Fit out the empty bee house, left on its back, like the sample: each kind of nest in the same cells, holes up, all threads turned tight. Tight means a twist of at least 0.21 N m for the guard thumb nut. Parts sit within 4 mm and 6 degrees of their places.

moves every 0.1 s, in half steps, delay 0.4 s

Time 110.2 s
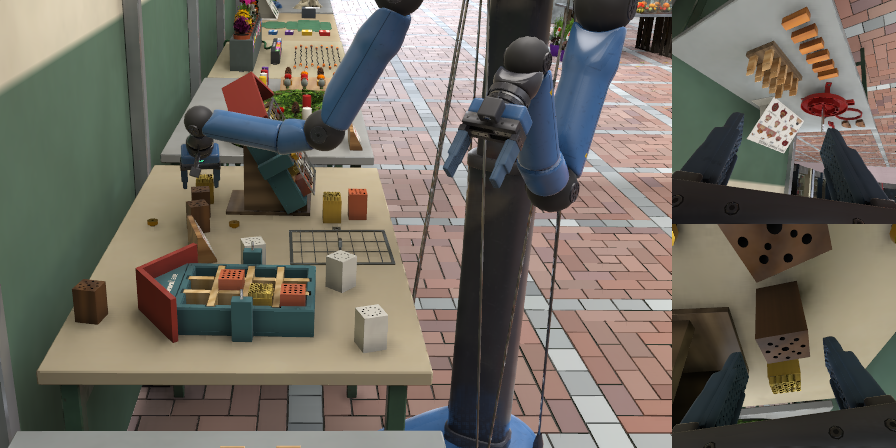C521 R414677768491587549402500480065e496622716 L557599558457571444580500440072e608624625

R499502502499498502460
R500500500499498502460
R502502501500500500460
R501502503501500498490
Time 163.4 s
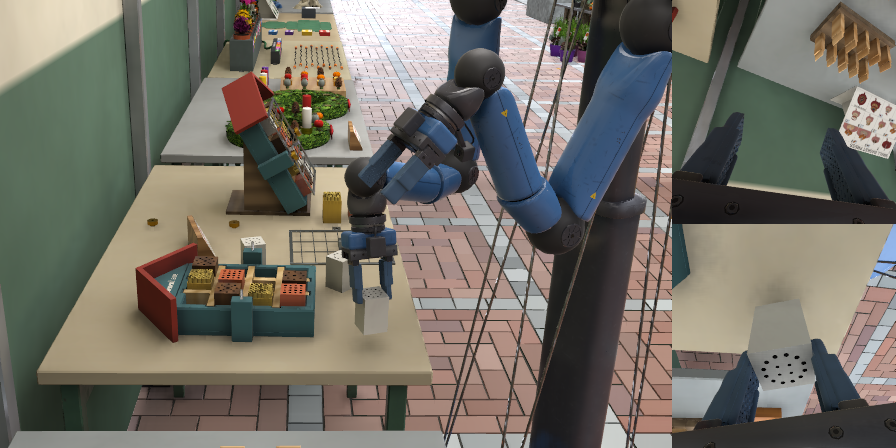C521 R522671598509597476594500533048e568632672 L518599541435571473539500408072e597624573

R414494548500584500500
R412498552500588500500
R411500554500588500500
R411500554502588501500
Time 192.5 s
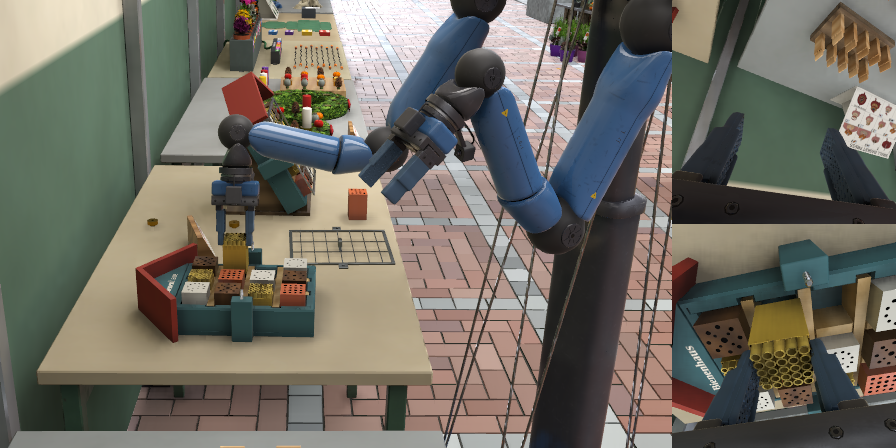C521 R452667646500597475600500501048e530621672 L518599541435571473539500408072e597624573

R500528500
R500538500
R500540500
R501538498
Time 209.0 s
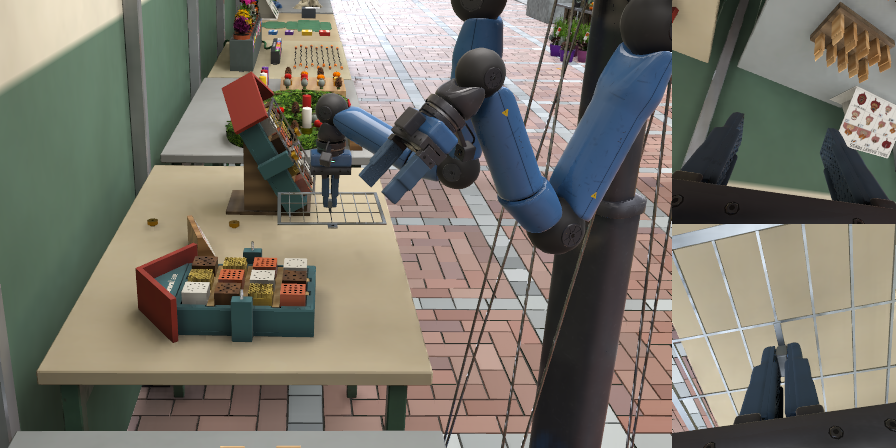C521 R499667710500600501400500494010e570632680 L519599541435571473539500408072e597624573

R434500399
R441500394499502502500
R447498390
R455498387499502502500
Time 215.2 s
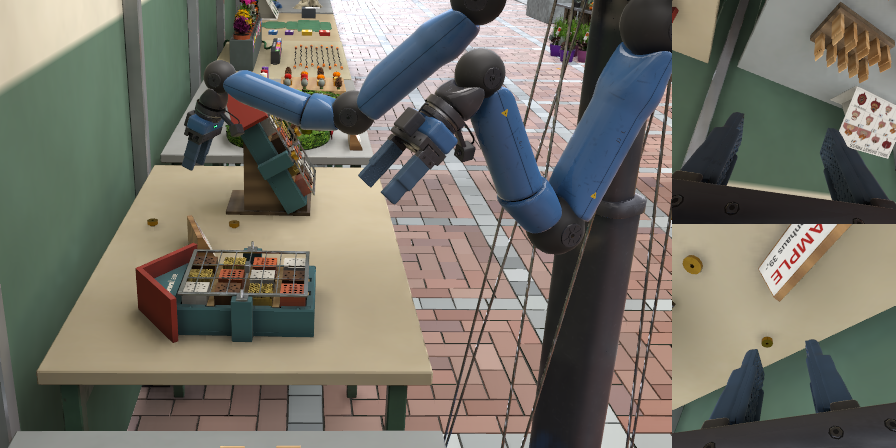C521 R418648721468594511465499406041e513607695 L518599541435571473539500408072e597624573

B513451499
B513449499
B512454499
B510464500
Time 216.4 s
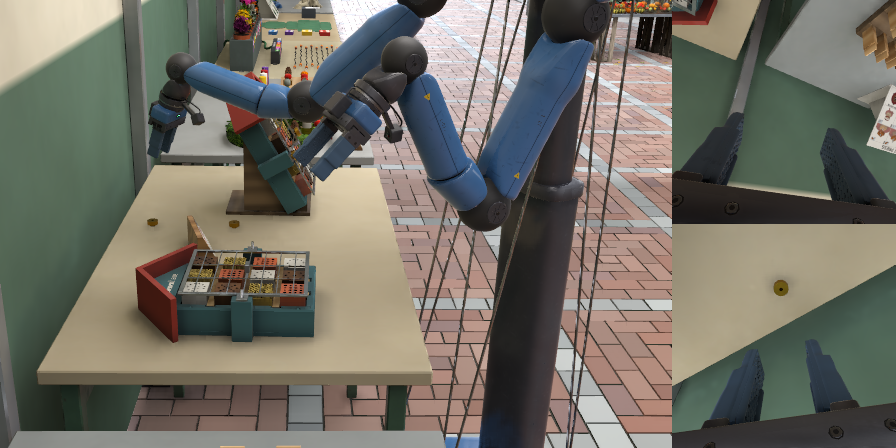C521 R393647745468594512465500406041e487606718 L493599564435571473538500408072e571624597

hold
hold
hold
R503498499
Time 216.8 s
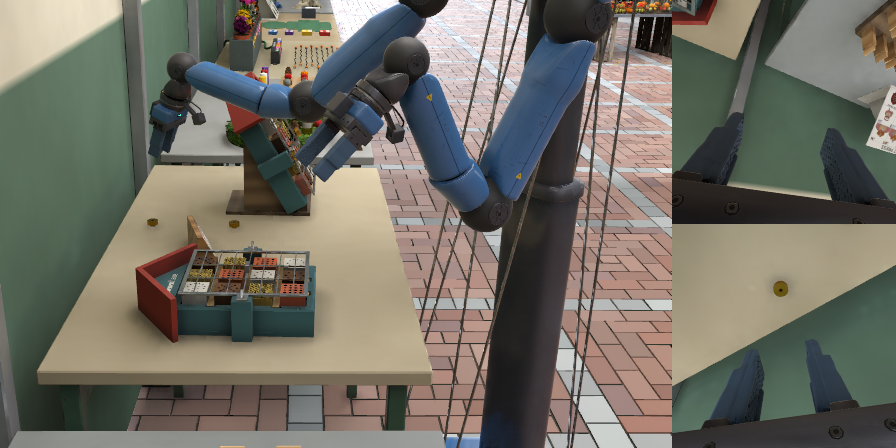C521 R392648746468594512465500406041e487606718 L492599565435571473538500408072e571624597

R499510502e500508500 L499508502e500508500
R498526504e500522500 L498522504e500524500
R499538502e500536500 L499536502e500536500
R500546500e500542500 L498548499e505544503
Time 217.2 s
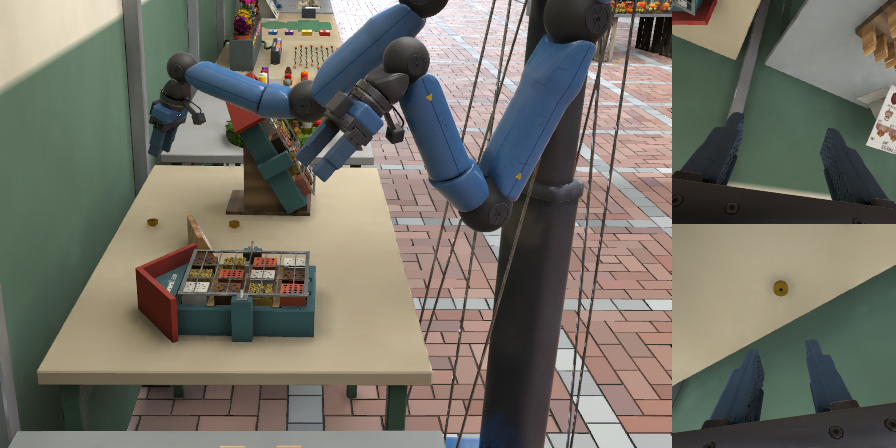C521 R392647745468594512465500406041e487606718 L493599564435571473538500408072e571624597

R501548498e501542498 L501550498e507544503
R501544498e500540500 L503544499e505542503
R501538498e500540500 L502538501e500540500
R500538500e500540500 L500538500e498540499
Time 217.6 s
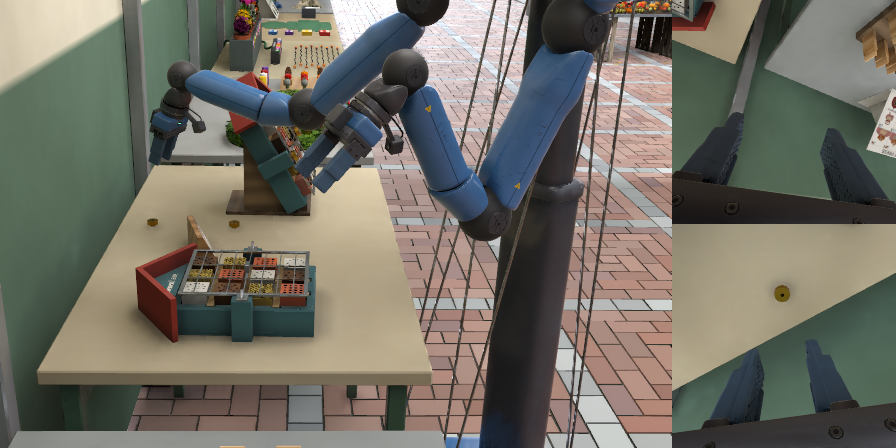C521 R392656746468594512465500406041e487613719 L492607565435571473538500408072e572631597

R500538500e500540500 L500538500e498540499
R500538500e500540500 L500538500e498540499
R502536501e500540500 L500536500e496538498
R502526501e499538502 L500526500e489534495
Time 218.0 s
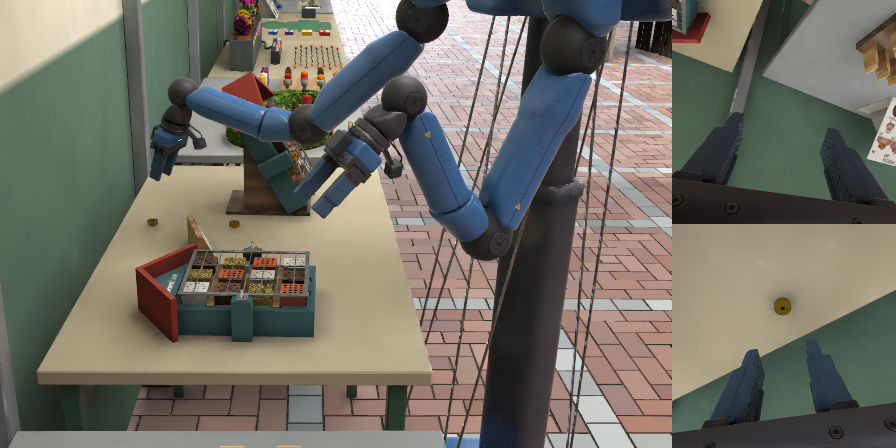C521 R392664745468594512465500406041e487620718 L493615565435571473538500408072e573638598

Re497522501 Le491518496
R500500500
L502500501
hold
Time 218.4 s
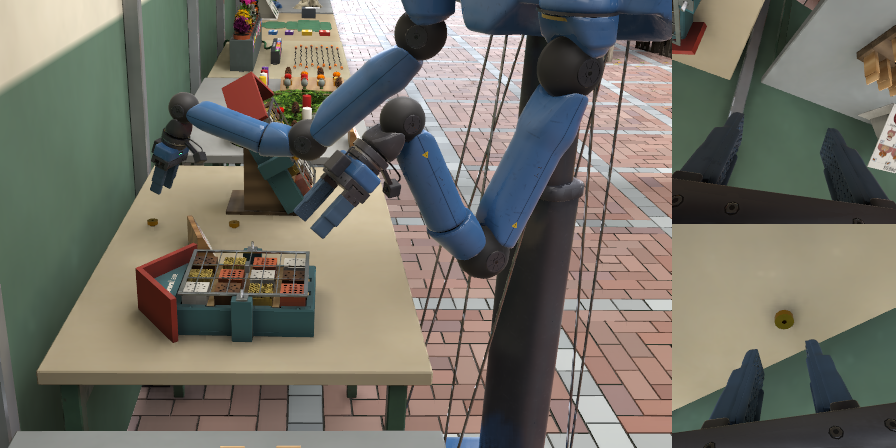C521 R392673746468594512465500406041e487629718 L492624565435571473538500408072e572647598

hold
R496512500500500500497
R488528501
R482548505
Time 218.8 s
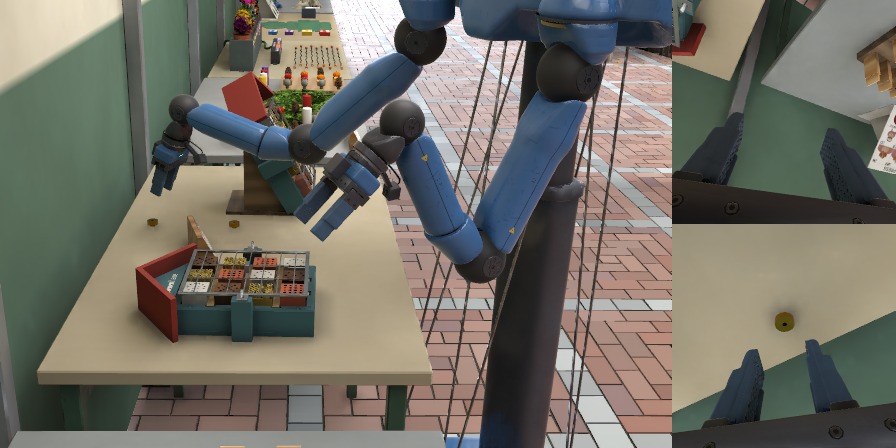C521 R392673746468594512465500406041e487632718 L492624565435571473538500408072e571650597

R476564509
R475570511
R476566509
R484552506
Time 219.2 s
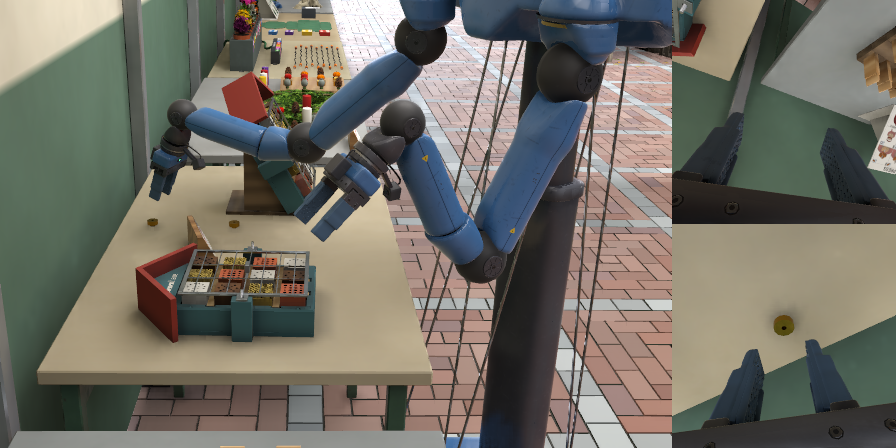C521 R390679746468594512465500406038e485630719 L492624565435571473538500408072e571650597

R489532504
R495516502
R497504501499500502463
R499502502
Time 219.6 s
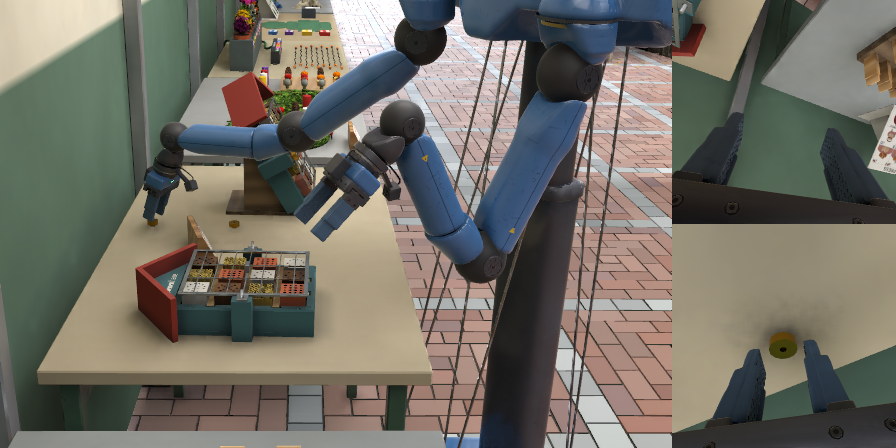C521 R385694748469594512465500406038e479623721 L492624565435571473538500408072e571650597

hold
R500500500
R500500500
hold
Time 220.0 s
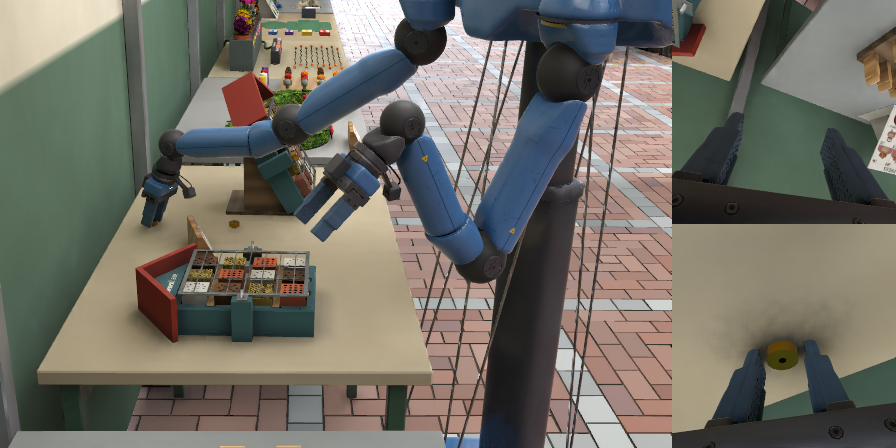C521 R384696748468594512465500406038e478621721 L492624565435571473538500408072e571650597

hold
hold
hold
hold
hold
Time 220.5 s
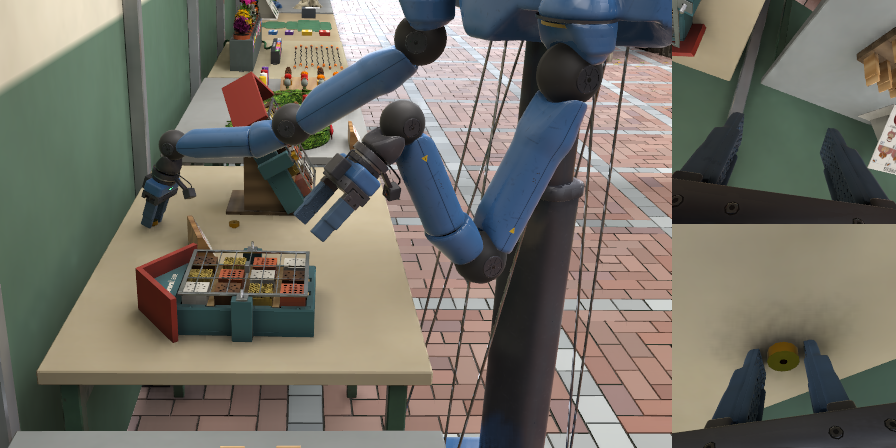C521 R384696748468594512465500406032e478621721 L492624565435571473538500408072e571650597

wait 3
R499494502 L500496500
R500484500e498486499 L500486500e500486500
R500472500e498470499 L500472500e502472501
R502460501e500462500 L503460499e500462500
R502450501e503464499 L503452499e495456497
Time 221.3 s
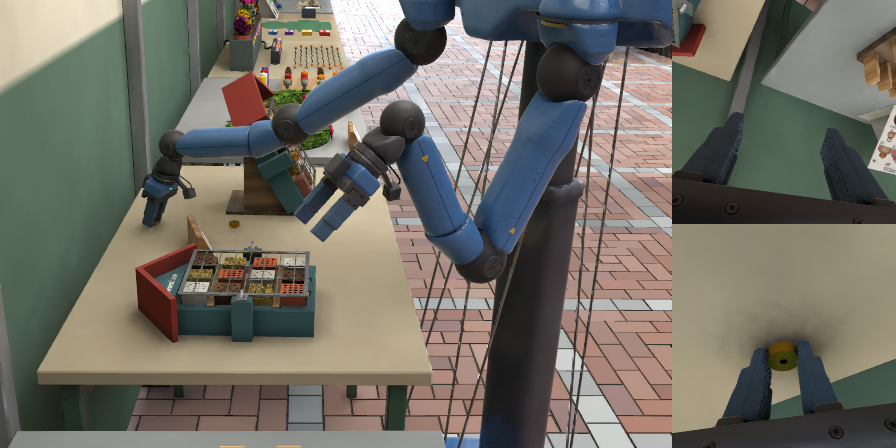C521 R384696748468594512465500406027e478621721 L492624565435571473538500408072e571649597

R503448499e503464497 L502448501e491454496
R503456499e501462498 L500454500e496458498
R500460500e498458499 L500460500e502460501
R500460500e500458500 L500460500e500460500
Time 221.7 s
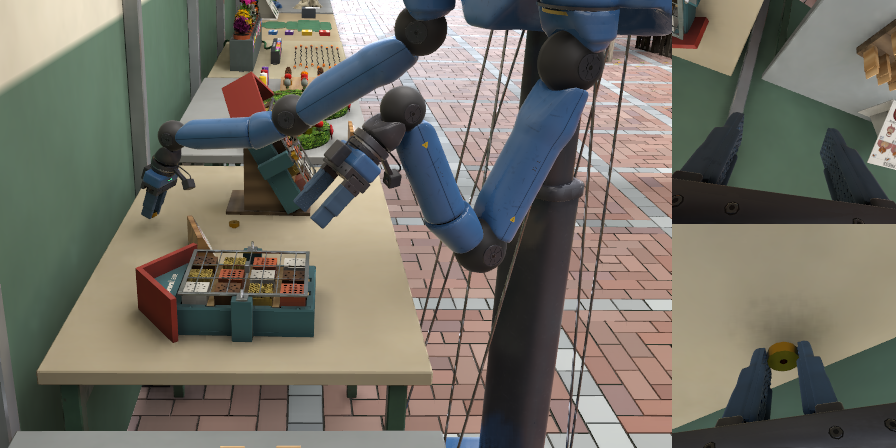C521 R384689749468594512465500406027e478615721 L492617565435571473538500408072e571644597

R500458500e500460500 L500460500e500460500
R502458501e501462498 L500460500e500460500
R502460501e500460500 L502460501e502460501
R502460501e498458499 L502458501e500460500
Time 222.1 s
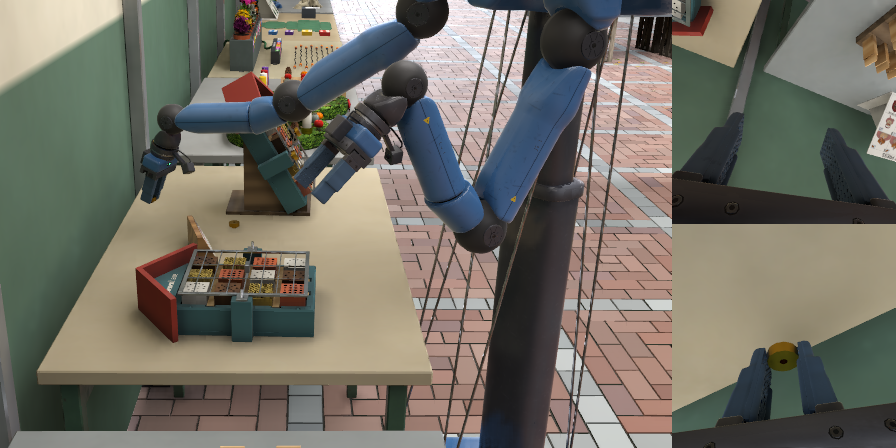C521 R384678748468594512465500406027e478604721 L492606565435571473538500408072e570632596

R500460500e498458499 L500460500e502460501
R500468500e496456500 L500470500e509464504
R501482498e496464500 L500484500e511476505
hold
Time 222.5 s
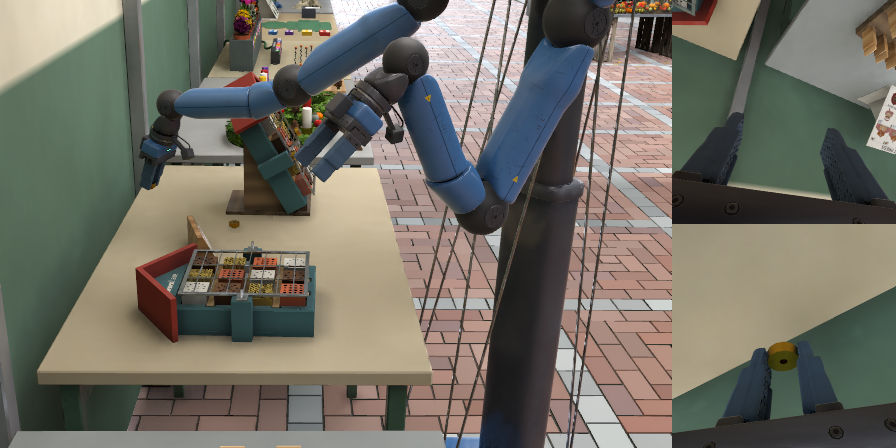C521 R384670749468594512465500406027e478598721 L492598565435571473538500408072e570625596

R500498500
hold
hold
hold
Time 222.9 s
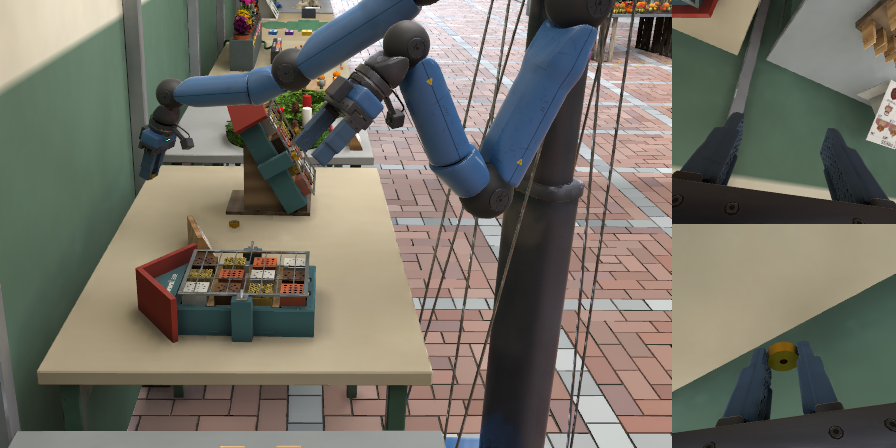C521 R384664748468594512465500406027e477588721 L492592565435571473538500408072e571617597

R507498490500498500500 L503498499
R514498474500494500500
R526500448500488500500
R536500426500482500500
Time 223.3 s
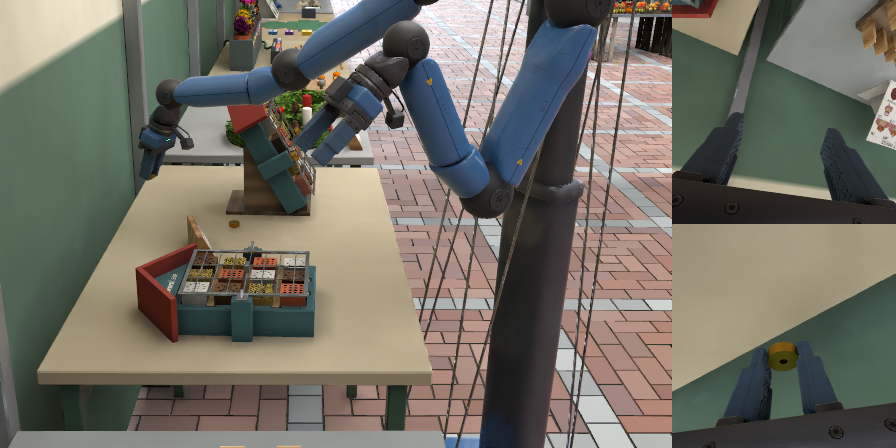C521 R384664748468594512465500406027e478589721 L492592565435571473538500408072e571618597

R546502409502478501500
R553502395500474500500
R556502389501474498500
R556502387501474498500
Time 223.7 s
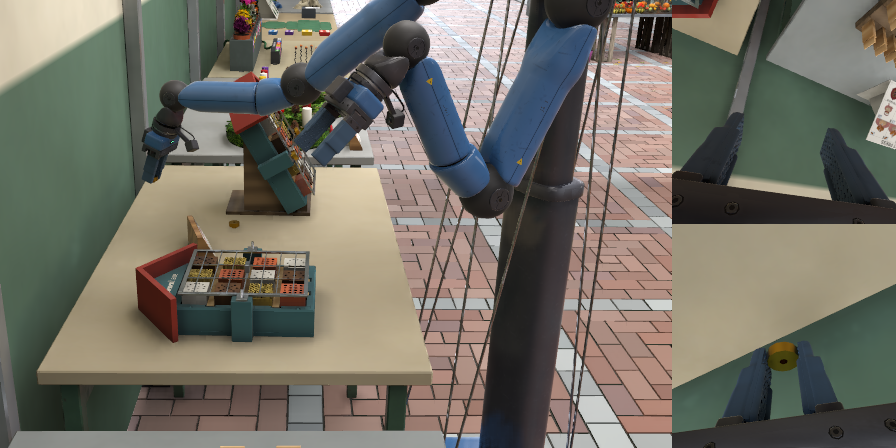C521 R388664740467594509471500404027e483596718 L492592565435571473538500408072e571618597

R556502387498472499500
R556502389498472499500
R556502389500474500500
R556502389500474500500
